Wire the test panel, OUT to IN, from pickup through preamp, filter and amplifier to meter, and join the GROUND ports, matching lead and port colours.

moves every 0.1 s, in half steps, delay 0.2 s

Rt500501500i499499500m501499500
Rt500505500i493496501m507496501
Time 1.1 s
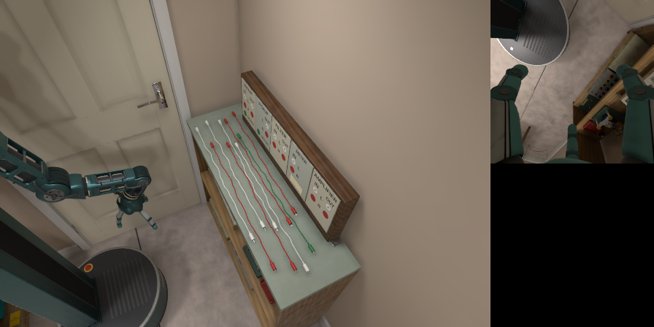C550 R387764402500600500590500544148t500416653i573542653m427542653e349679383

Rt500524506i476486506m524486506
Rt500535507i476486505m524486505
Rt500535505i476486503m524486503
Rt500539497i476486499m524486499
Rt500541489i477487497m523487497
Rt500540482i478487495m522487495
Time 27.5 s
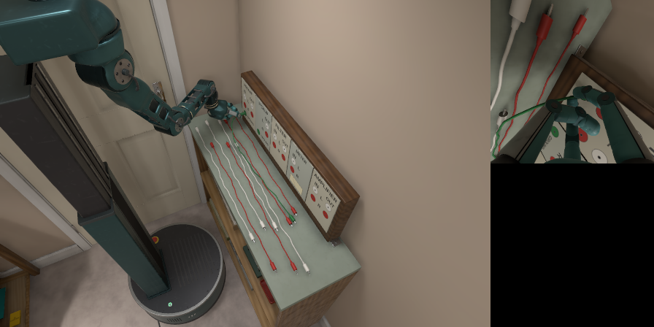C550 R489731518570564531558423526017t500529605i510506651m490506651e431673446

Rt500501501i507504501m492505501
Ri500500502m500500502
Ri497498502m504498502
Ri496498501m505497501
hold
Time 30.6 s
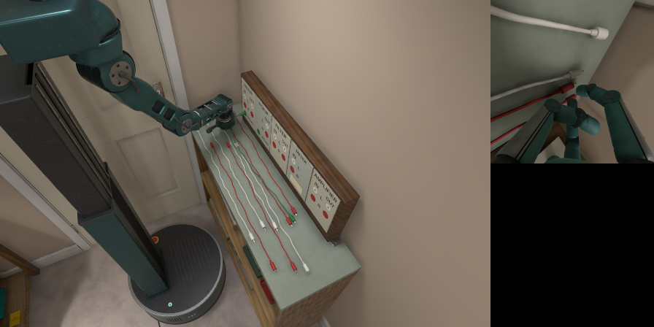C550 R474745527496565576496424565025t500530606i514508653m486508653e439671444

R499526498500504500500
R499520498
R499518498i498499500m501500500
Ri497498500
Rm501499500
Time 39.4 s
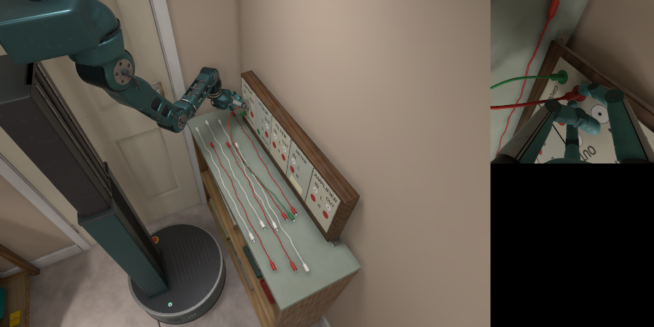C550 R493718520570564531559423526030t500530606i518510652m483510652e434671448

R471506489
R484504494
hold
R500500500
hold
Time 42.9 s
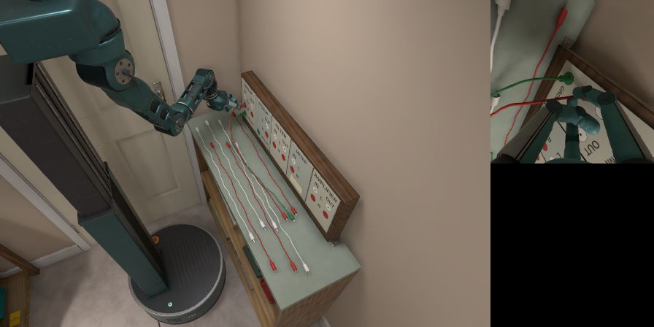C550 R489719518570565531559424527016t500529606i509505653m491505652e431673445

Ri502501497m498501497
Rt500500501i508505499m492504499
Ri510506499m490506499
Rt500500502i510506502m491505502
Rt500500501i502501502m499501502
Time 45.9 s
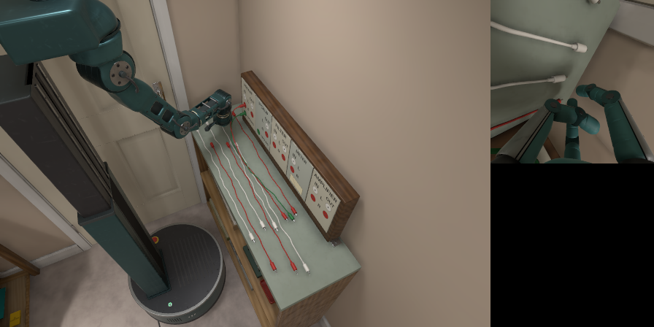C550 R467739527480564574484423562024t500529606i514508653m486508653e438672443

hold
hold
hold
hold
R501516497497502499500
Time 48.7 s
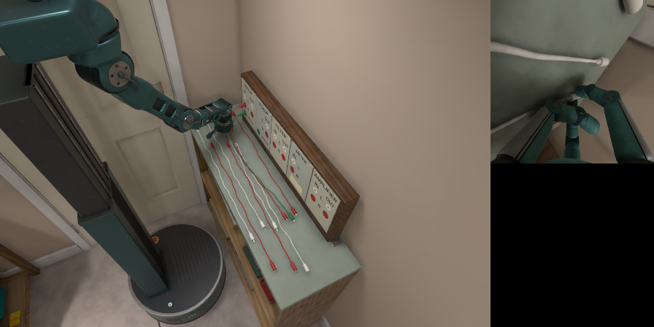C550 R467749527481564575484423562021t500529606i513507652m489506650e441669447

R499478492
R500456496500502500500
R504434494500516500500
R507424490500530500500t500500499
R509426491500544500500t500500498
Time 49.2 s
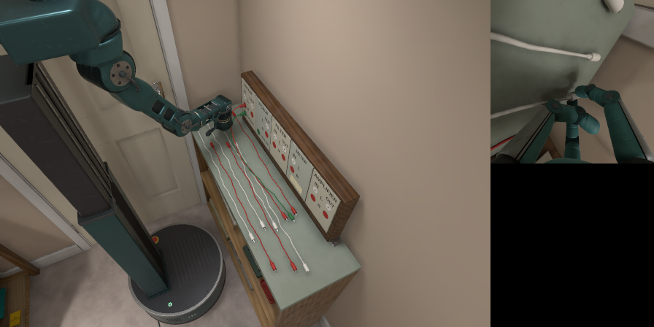C550 R467741525484565574487424564020t500529607i512507652m489506650e437673442

R510432498500554500500t500500499
R512436501500560500500
R512440501500560500500
R512442501500560500500
R513444501500558500500
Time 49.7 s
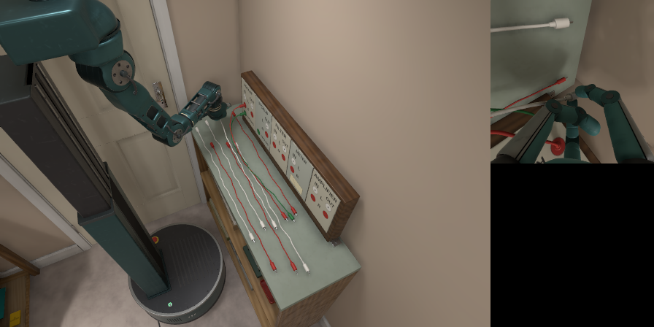C550 R471725524516565574513424564020t500529605i512507652m489506650e431676436

R516446497500558500500
R520450491500560500500
R527456481500560500500
R531464475502560499500
R537474475502554499500
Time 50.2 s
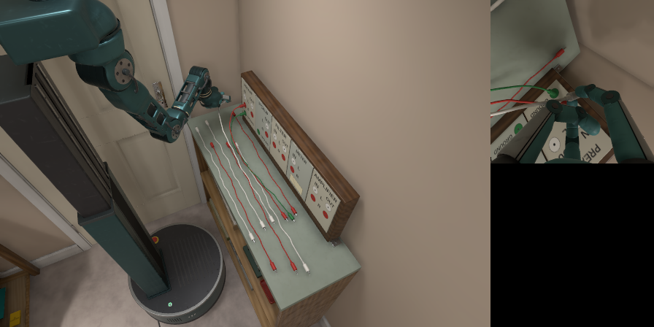C550 R477710522554565553546424547020t500529605i512507652m489506650e428675441

R542480481500546500500
R544492491500532500500
R541500503500518500500
R527504506
hold
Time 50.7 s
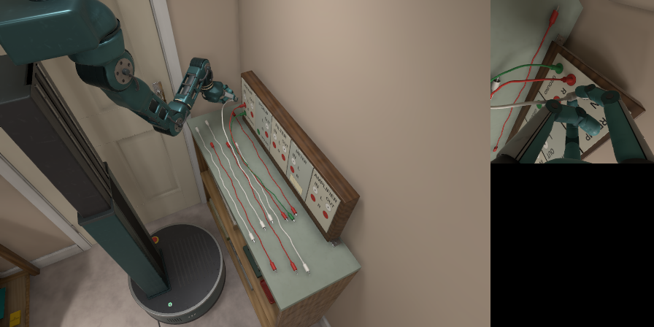C550 R487706518569565532559424528020t500529605i512507652m489506650e431672446

hold
hold
hold
hold
R505500502500502500500
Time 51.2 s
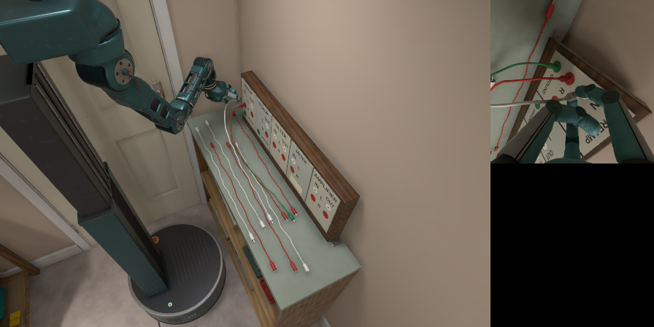C550 R488706518569565531559424527020t500529605i512507652m489506650e432672447

R511498504
R513498505500502500500
R511498504
R509500505
R508500503
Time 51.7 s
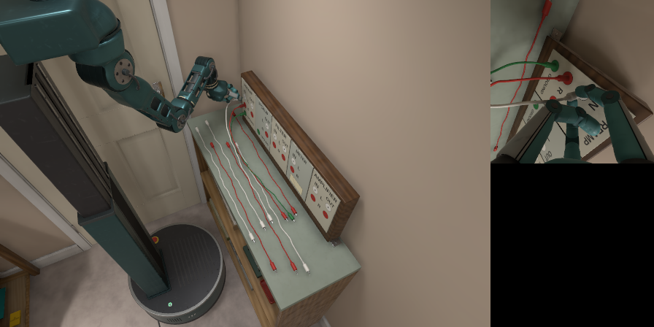C550 R490706519570565530559424527020t500529605i512507652m489506650e433671448

R507500501
R505500502
hold
hold
R508500503
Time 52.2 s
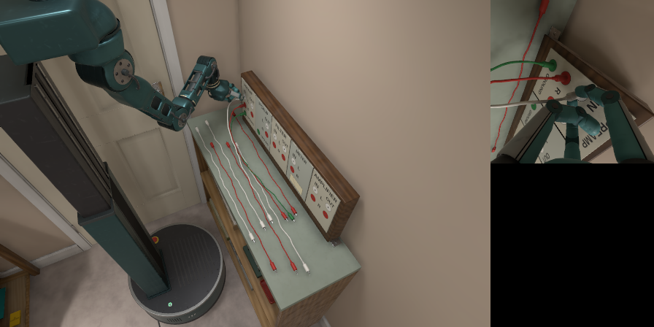C550 R492706520569565530559424527020t500529605i512507651m490506650e434670449

R513500505
R516500506
R516500506
hold
hold
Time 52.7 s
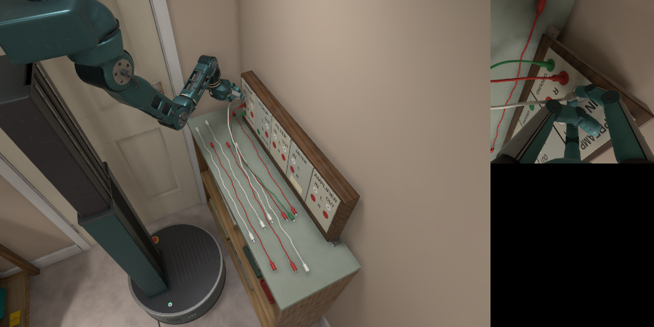C550 R493706520569565531559424527020t500529605i512507651m490506650e435670450

R505502502
R503502501
hold
hold
Rt500500499i501501498m499501498
Ri510506500m491505499
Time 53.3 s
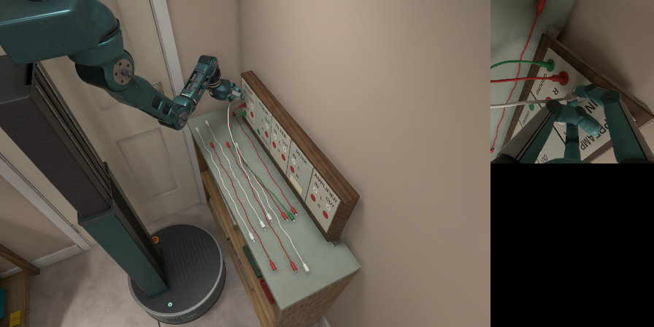C550 R493706520569565531559424527020t500529605i513507651m490506650e435670450

Rt500500501i509505498m491505498
Ri510506500m491505498
Ri501500501m496503502
Rt500500501i497498502m500500504
Ri490494502m503498504
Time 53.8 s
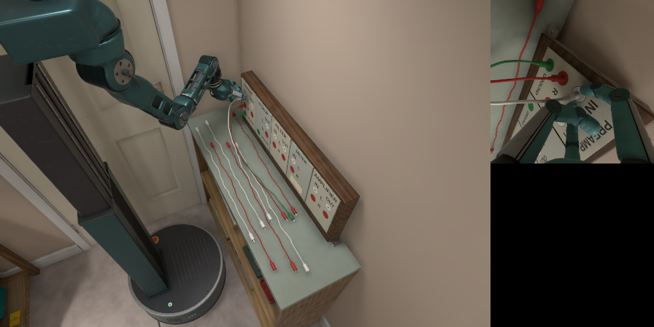C550 R494706520570565530559424527033t500529606i521512650m482511647e435670450

Ri493496502m503498502
Ri497499500
Ri501501500
Rm501500501
Ri502501500
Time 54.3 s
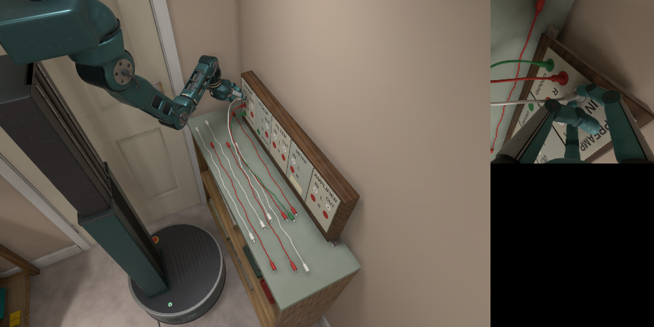C550 R494706520570565530559424527028t500530606i515509653m482510652e435670450

R497500499
R487500495
R475502489
R470504487502498499500
R470502487
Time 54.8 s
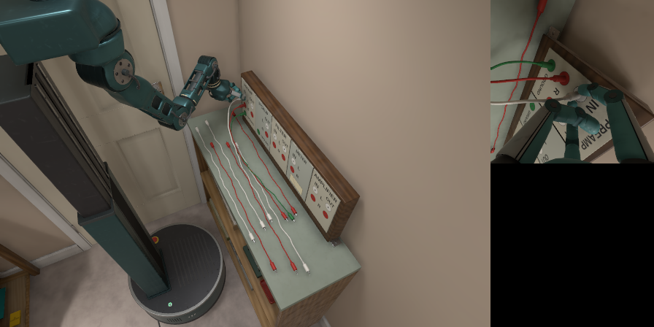C550 R492706520569565530559424527029t500529607i517510653m483510653e434670450

hold
R494500496
hold
hold
R500502500
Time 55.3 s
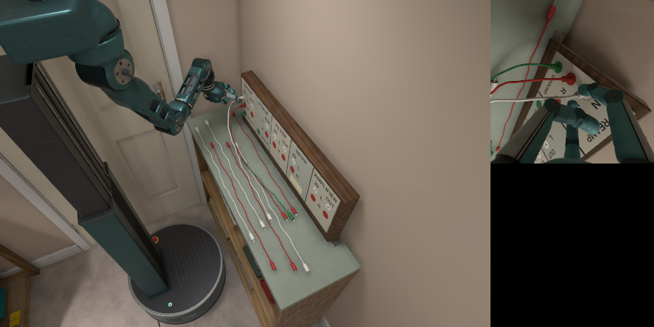C550 R487707518570565532559424526029t500529607i517510653m483510653e431673446

R500504500
hold
hold
hold
hold
Ri492495500m508495500
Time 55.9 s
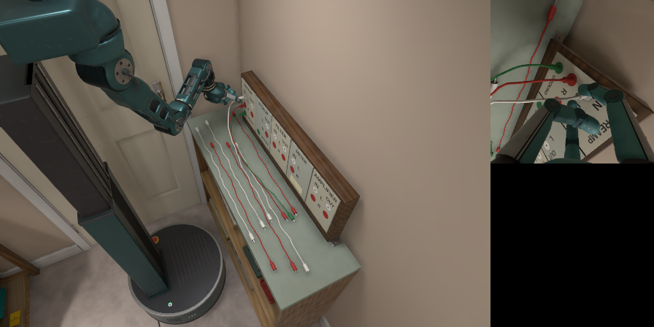C550 R487707518570565532559424526029t500530606i517510653m483510653e431673446

Ri487493497m513492497
Ri488493497
hold
Ri489494495m512493494
Ri485491492m516491491
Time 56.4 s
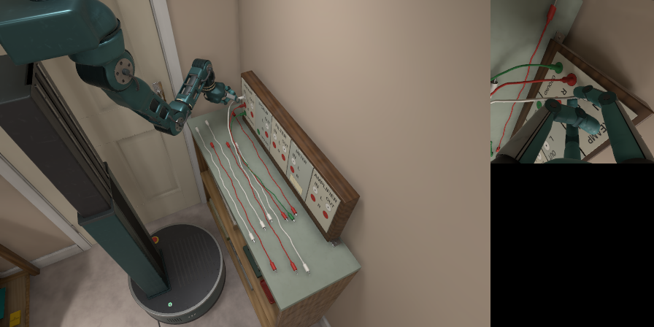C550 R487707518570565532559424526017t500529607i509505652m490506652e431673446

Rt500500499i483490490m518490489
Ri481489487m519489487
Rt500500499i480489486m520489486
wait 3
R503498503
R509494505
R516494506
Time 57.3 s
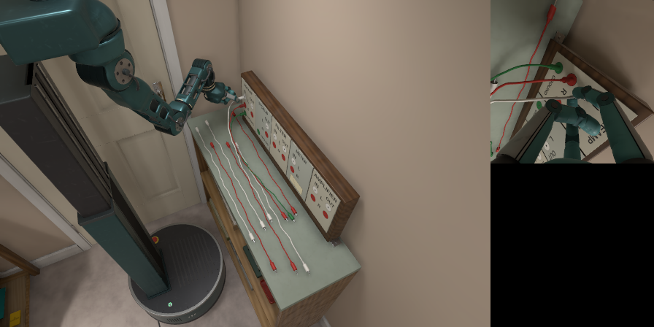C550 R487708518569565532559424526016t500529605i508505652m491505652e431673446

R522494510t500500501i494497497m506496497
R527496512t500500499i491495495m510494494
R530494513i487493492m514492491
R528496514i483490489m517490489
Rt500500501i481489487m519489487
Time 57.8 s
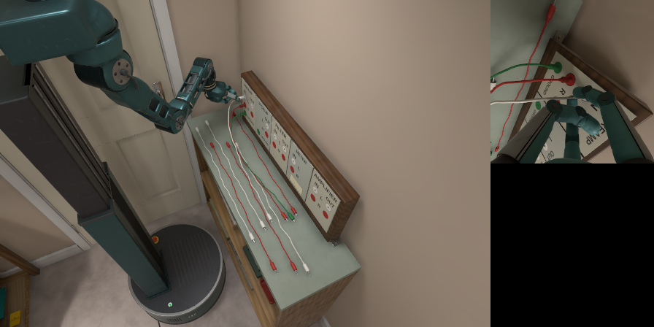C550 R489707518569565531559424527016t500529605i509505652m491505652e433671448

R514498507i481489486m519489486
R509498505
R503498501
R500498500
R499498498
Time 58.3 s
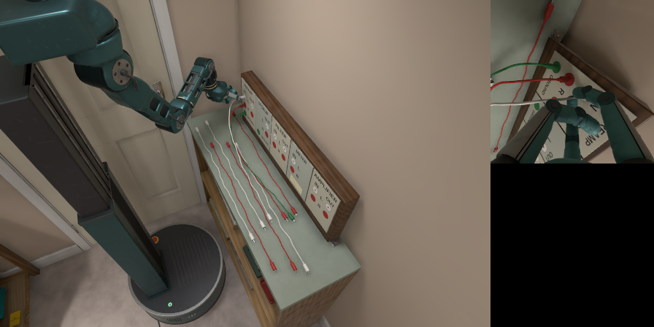C550 R489707519569565531559424527016t500529606i508505651m492505651e432672447

hold
R500498500
hold
Rt500500499i506503500m494503500
Ri510506500m490506500
Rt500500501i510506499m490506499
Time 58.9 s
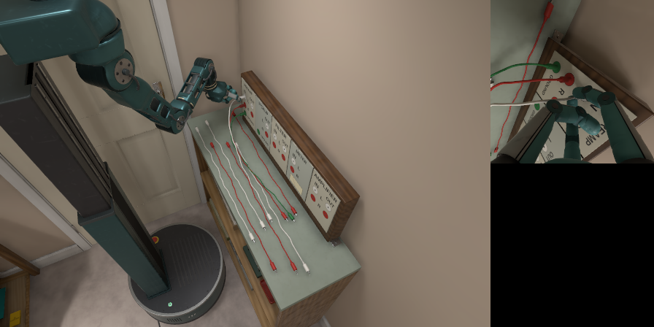C550 R489707519569565531559424527016t500529606i508505651m492505651e432672447

Ri507504500m493504500
Ri500500501m500500501
Ri497498502m503498502
Ri496498501m504498501
hold
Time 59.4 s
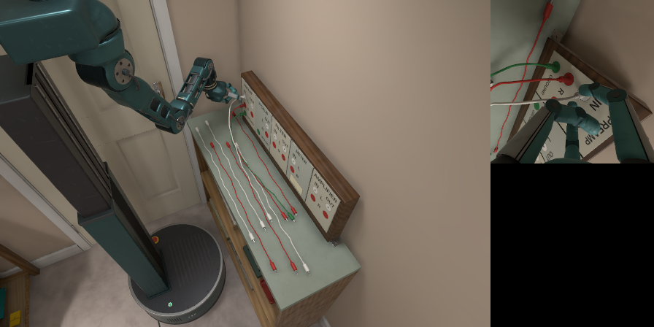C550 R489707519570565532559424526031t500530606i518510651m482510651e432672447

Ri498499500m502499500
hold
hold
R490484493
R478468486500498500500
R472460467501486497500
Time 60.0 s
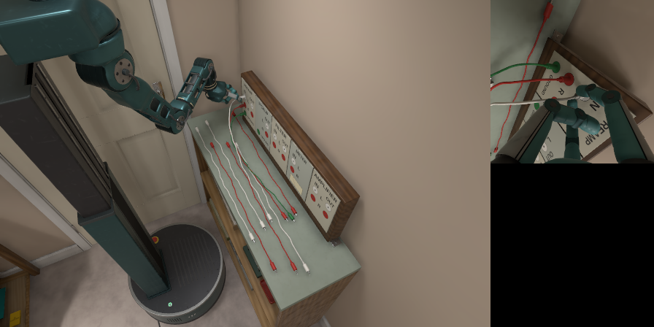C550 R489707518569565532559424526024t500529606i514508652m486508652e432672447

R470468448503470497500
R475486430502456499500
R482506425500448500500
R481524434498444501500
R478536446498442501500
